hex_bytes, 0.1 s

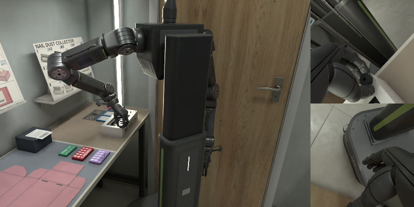R 343 889 1196, 29 82 49, -43 57 -70, 81, tips 13 -10 103, 18 89 104, 3 90 105, -11 90 102, -24 88 86. L -176 565 1121, 0 100 0, -90 0 44, 20, tips 13 -23 104, 20 -56 105, 4 -55 106, -8 -36 47, -18 -35 43. Base. Camera 1400, 1 36 93, 100 -2 0

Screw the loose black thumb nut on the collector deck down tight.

80080080080080080000080080080080080080080080080080080080080080080080380E7FD7F27ED597B5E80080080080080080080D7FA8008027F781E80080D81A800800800
